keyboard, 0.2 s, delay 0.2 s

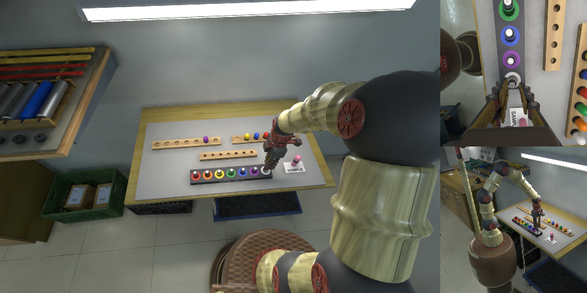R 220 762 412, 0 100 0, -9 0 100, 23. Camera 862, 0 83 55, 100 0 0

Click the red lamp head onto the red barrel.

> d6 f4 w46 z17
